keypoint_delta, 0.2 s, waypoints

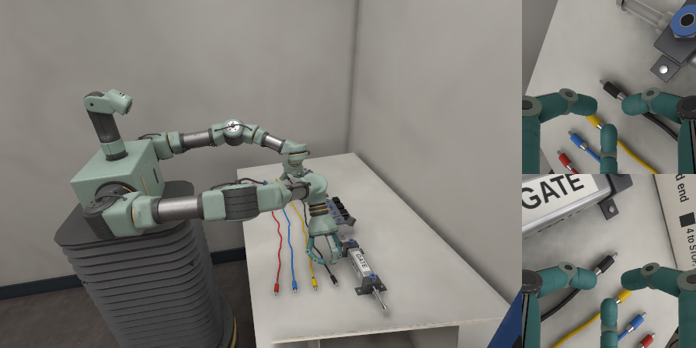R 152 668 591, 12 79 -60, -77 -31 -56, 28, tips 0 -22 133, 19 11 132, -19 11 133. L 79 669 1151, -11 78 61, 92 31 -24, 28, tips 0 23 133, 19 -11 133, -19 -11 133. Base. Camera 718, -5 49 87, 100 9 0

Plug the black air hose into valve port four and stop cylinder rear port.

R513529488493501496480498499t500500500i500500500m500500500 L501527516503503497495500498t500500500i500500500m500500500 B500500500
